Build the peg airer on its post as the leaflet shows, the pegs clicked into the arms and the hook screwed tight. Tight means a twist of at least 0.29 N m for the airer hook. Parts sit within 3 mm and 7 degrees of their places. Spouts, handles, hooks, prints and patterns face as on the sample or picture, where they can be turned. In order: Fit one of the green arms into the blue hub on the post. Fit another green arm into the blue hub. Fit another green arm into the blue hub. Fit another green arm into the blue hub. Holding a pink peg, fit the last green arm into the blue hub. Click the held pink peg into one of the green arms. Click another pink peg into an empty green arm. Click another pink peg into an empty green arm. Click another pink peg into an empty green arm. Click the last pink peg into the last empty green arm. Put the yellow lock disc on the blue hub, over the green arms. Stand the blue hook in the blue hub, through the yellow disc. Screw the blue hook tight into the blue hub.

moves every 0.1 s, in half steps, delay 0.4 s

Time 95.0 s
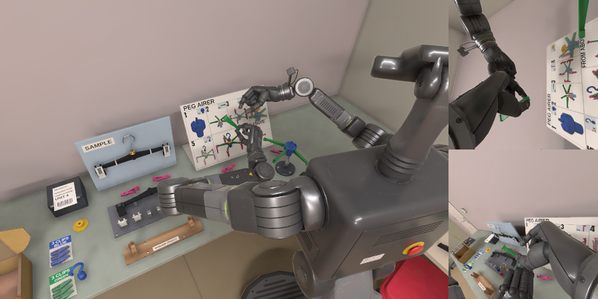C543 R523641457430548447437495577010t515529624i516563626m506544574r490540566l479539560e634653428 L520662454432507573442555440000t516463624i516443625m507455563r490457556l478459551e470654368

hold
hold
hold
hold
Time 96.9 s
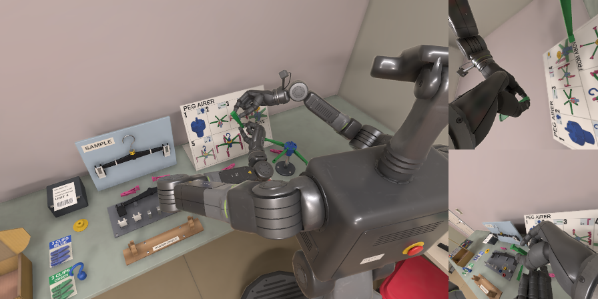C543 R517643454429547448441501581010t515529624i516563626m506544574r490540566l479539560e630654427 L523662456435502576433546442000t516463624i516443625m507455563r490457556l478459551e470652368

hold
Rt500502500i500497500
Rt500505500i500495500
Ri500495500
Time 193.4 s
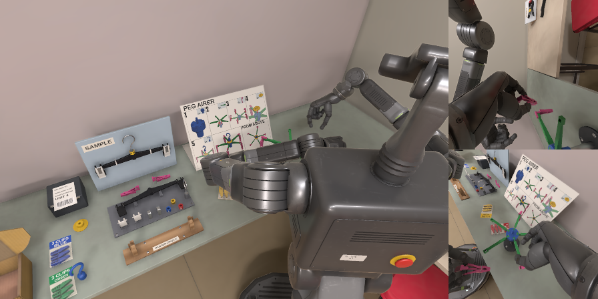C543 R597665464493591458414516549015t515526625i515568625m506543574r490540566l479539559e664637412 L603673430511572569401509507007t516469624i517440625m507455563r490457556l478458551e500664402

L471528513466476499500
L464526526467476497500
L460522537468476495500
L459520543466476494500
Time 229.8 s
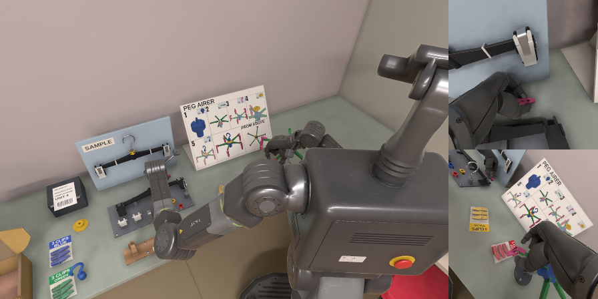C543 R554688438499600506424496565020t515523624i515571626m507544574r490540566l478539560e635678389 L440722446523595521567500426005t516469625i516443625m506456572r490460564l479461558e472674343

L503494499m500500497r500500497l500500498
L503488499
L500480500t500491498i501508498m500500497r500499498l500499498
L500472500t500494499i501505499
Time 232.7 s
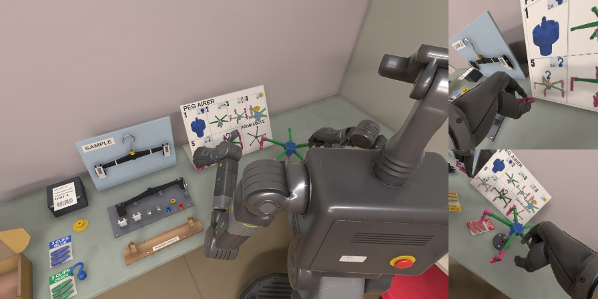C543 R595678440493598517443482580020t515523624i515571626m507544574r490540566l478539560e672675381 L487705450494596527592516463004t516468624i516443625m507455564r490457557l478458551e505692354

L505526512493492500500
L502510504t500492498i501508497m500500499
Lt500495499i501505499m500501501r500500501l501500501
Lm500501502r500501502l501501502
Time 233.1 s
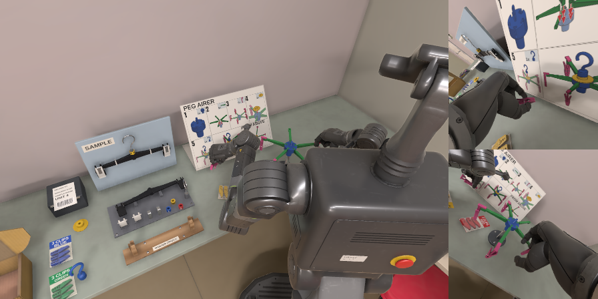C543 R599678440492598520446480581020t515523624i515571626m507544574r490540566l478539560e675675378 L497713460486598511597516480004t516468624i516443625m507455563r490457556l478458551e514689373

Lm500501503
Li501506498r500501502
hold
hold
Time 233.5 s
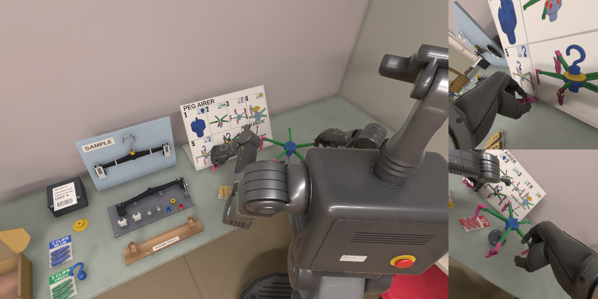C543 R599678440493598519445480581020t515523624i515571626m507544574r490540566l478539560e675675378 L498717461485599507597516483005t516468624i516443625m507455563r490457556l478458551e516688376

hold
R498498499 L498500499
L497500498
hold
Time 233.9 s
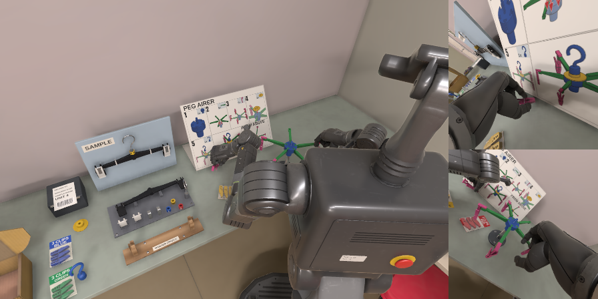C543 R599678440493598519445480581020t515523624i515571626m507544574r490540566l478539560e675675378 L498717461486599508597516483005t516469625i516442626m507456566r490458559l479459553e516688376

hold
L501498498
hold
L501500498505502496500
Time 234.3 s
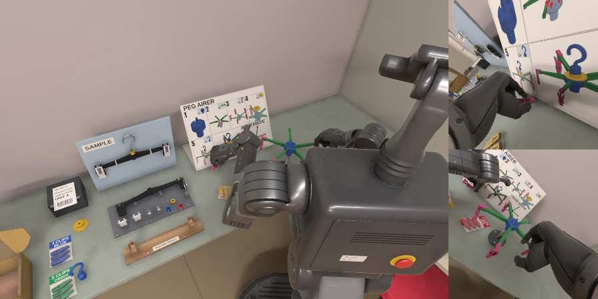C543 R599678440493598519445480581020t515523624i515571626m507544574r490540566l478539560e675675378 L497717461486599508597516483005t516469625i516442625m507456566r490458559l479459553e516688376

L499502497510506490500e483506478
R499498497 L497506494517510487500
L497508494519514483500
L497510494518514485500
L496508495517512487500
L498510496514510487500e480506467
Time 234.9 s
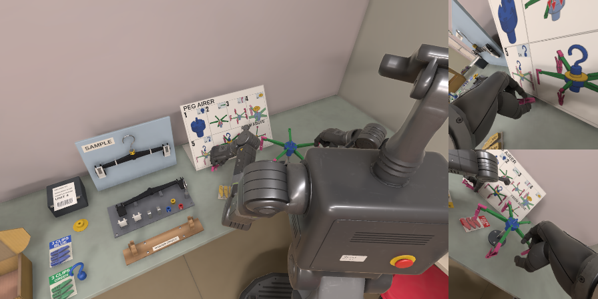C543 R599678440493598519445480581020t515523624i515571626m507544574r490540566l478539560e675675378 L498718461488599511597513482005t516469625i516442625m507456566r490458559l479459553e515688374

L498512499510506490500
L498512499507504495500
L501508498504502498500
hold
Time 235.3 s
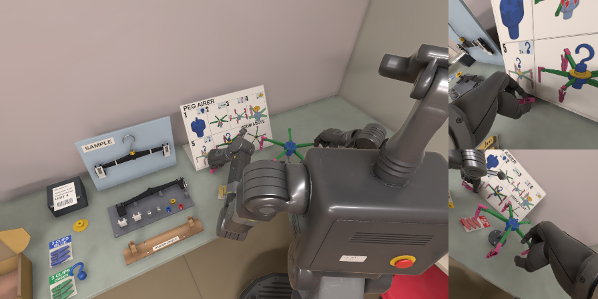C543 R599678440493598520445480581020t515523624i515571626m507544574r490540566l478539560e675675378 L497720461500597523597506475005t516469625i516442625m507456566r490458559l479459553e511691366

L500498500501500498500
hold
hold
Lt500495499i500505499m500500501l500500501
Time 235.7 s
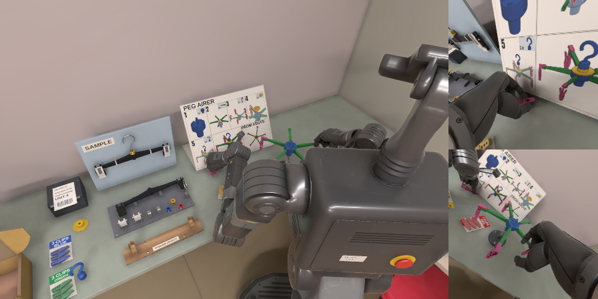C543 R599678440493598519445480581020t515523624i515571626m507544574r490540566l478539560e675675378 L497722461505596528596504472005t516469625i516442625m507456566r490458559l479459553e509691362

Lt500498500i500502500
Lt500501500i500499500m500500499l500500499
Lt500501500m500500499l500500499
Lt500502500i500498500
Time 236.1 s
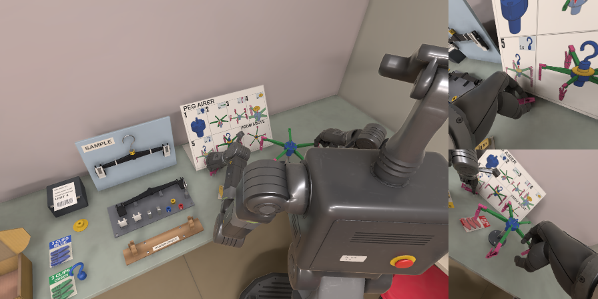C543 R599678440493598520445480581020t515523624i515571626m507544574r490540566l478539560e675675378 L497722461506596529596503472005t516469625i516442625m507456566r490458559l479459553e509691362

Lt500503500i500498500
Lt500505500i499494500m500500501r500500501l501500501
Lt499505500i499493500m500500502r500500502l501502502
Lr500499503l501502503
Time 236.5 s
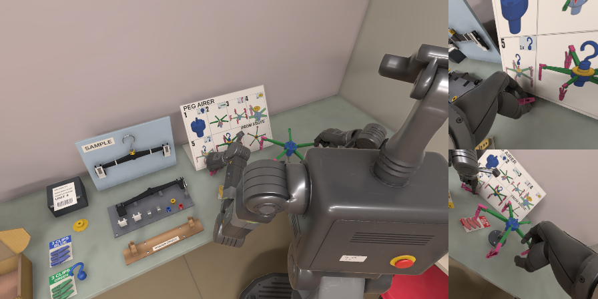C543 R599678440493598520445480581020t515523624i515571626m507544574r490540566l478539560e675675378 L497722461506596529596503472007t516470625i516441626m507456566r490458559l478459553e509691362

Lm500500502r500499503l501502503
Lm500500502r500500502l500500502
Lt500501499r500500502l500500502
Lm499500502
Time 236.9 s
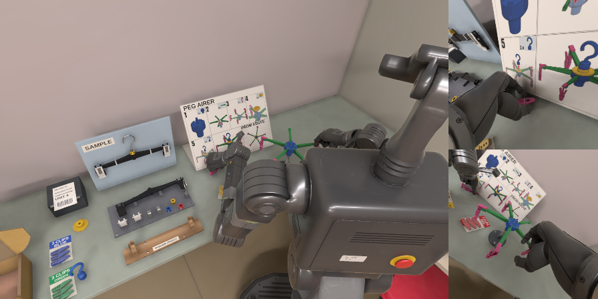C543 R599678440493598520445480581020t515523624i515571626m507544574r490540566l478539560e675675378 L497722461506596529596503472013t516474625i515436626m507456567r490458560l479460554e509691362

Lm499500502r500500502l500500502
Lt500498500m500500502r500501501
L501492498m500500502
L500482496m500500502r500501501l500499501
L499462490m500500502
L496446486t500502500i500498499m500500502r500501501
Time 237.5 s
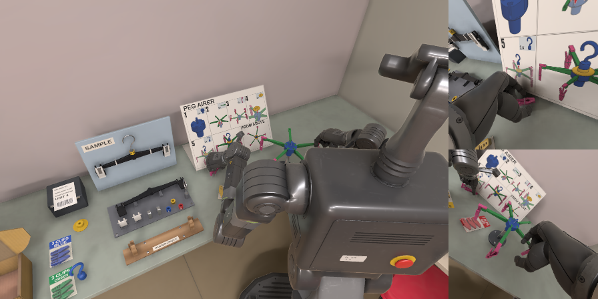C543 R599678440493598519445480581020t515523624i515571626m507544574r490540566l478539560e675675378 L497722461506596529596503472017t515476624i515433626m506456570r490458564l479462558e509691362

L495454485506506497500t500504500i500495499m500500502
L494476487514510492500
L489496482520516489500i500497500
L484502477524518486500
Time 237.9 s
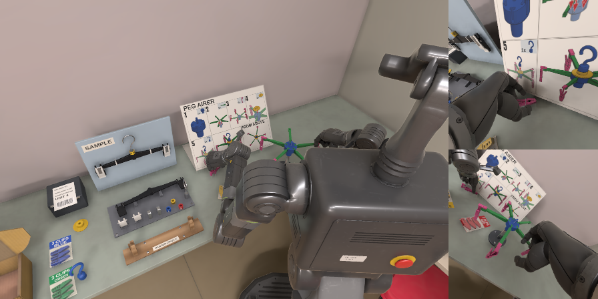C543 R599678440493598519445480581020t515523624i515571626m507544574r490540566l478539560e675675378 L497719460506596529596503472015t515474624i515433626m506456572r490459565l478461559e509691362

L479504472527520486500e455496414
L477506468528520484500
L478508471528520484500
L480510475528518484500
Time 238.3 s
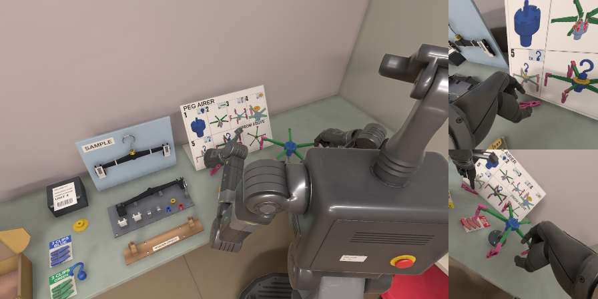C543 R599678440493598519445480581020t515523624i515571626m507544574r490540566l478539560e675675378 L496713458511593536594501466021t515478624i515428625m506456574r490460566l478461559e506692356

L487506483524516486500
L493504489519512490500
L498502496512508495500
hold
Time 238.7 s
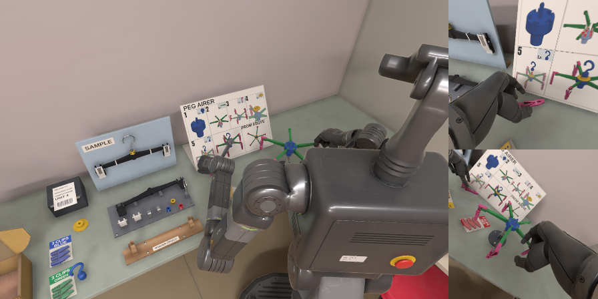C543 R599678440493598520445480581020t515523624i515571626m507544574r490540566l478539560e675675378 L492714453526583549589499454021t515478624i515428625m506456574r490460566l478461559e498690340

hold
hold
hold
hold
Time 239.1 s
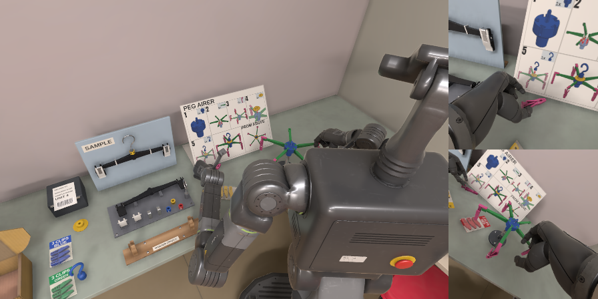C543 R599678440493598520445480581020t515523624i515571626m507544574r490540566l478539560e675675378 L491715450536574557584500446021t515478624i515428625m506456574r490460566l478461559e494688331

L502500501
hold
L503500502
hold
L502498501
hold
L500498500501500498500
L502508504
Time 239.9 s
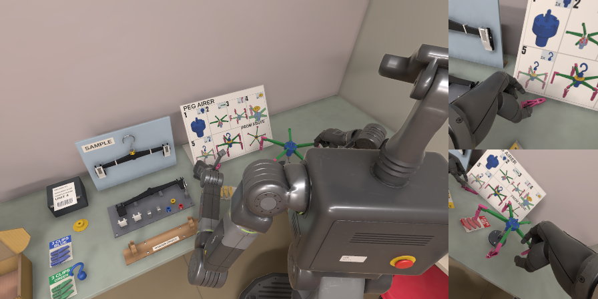C543 R599678440493598520445480581020t515523624i515571626m507544574r490540566l478539560e675675378 L491716450536573557584501446021t515478624i515428625m506456574r490460566l478461559e494688331

L507518508
L510524510500498500500
L509524512
L508524509
L506522510
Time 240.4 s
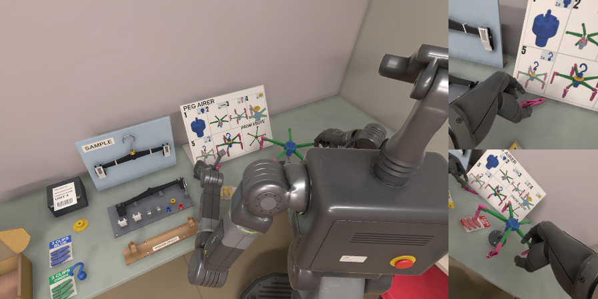C543 R599678440493598520445480581020t515523624i515571626m507544574r490540566l478539560e675675378 L491716451537573558584500446021t515478624i515428625m506456574r490460566l478461559e494688331

L505514507
L502508504
hold
Lt499501500
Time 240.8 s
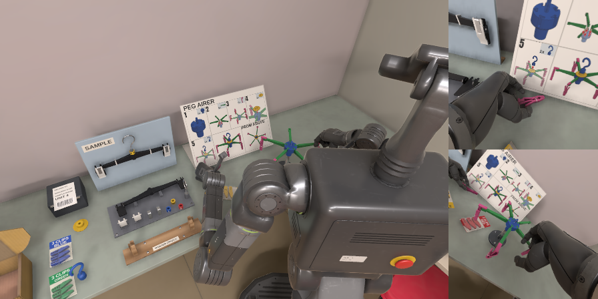C543 R599678440493598520445480581020t515523624i515571626m507544574r490540566l478539560e675675378 L493721453537573558585500447021t515478624i515428625m506456574r490460566l478461559e497689333

Lt499499500i500501500
Lt499496500i500504500
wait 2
Lt499496500i500504500
hold
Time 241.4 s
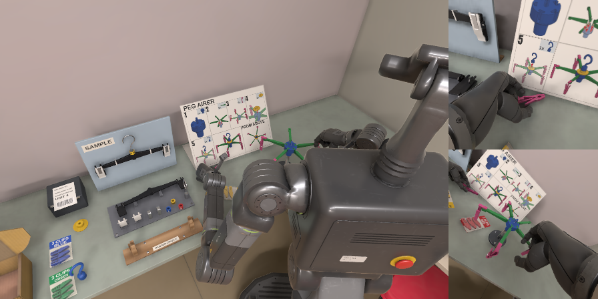C543 R599678440493598520445480581020t515523624i515571626m507544574r490540566l478539560e675675378 L493723454536573558585500447021t516478624i515428625m506456574r490460566l478461559e498690334

Li499504500
Lt498496500i499505500
hold
Lt499496500i500506500
Lt499496500i500506500
